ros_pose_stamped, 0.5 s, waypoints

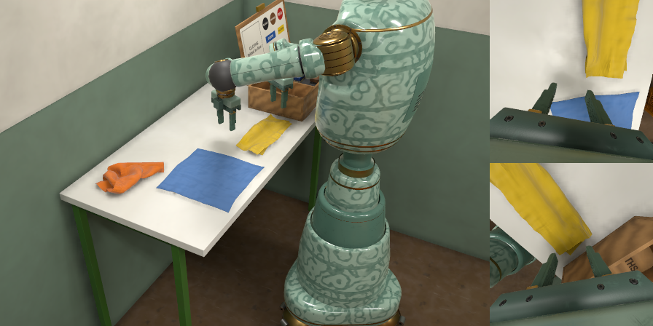R 368 -132 97, 1 0 -100, 89 -46 0, 55. L 466 100 92, 0 -1 -100, -94 35 -1, 55. Base. Camera -387 1530 1075, 39 -72 -57, -88 -48 0
right_pose: {position: {x: 0.3684, y: -0.1323, z: 0.0974}, orientation: {x: 0.854, y: 0.519, z: 0.002, w: 0.002}}
right_gripper: {position: 0.0549}
left_pose: {position: {x: 0.4661, y: 0.1002, z: 0.0923}, orientation: {x: 0.570, y: -0.822, z: 0.006, w: 0.001}}
left_gripper: {position: 0.0547}
base: {forward: 0.0000, left: 0.0000, turn_left: 0.000}

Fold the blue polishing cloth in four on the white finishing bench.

right_pose: {position: {x: 0.3425, y: -0.1302, z: 0.1257}, orientation: {x: 0.906, y: 0.423, z: -0.002, w: 0.002}}
right_gripper: {position: 0.0589}
left_pose: {position: {x: 0.4831, y: 0.1073, z: 0.1157}, orientation: {x: 0.505, y: -0.863, z: 0.005, w: 0.003}}
left_gripper: {position: 0.0587}
base: {forward: -0.0002, left: 0.0002, turn_left: 0.001}
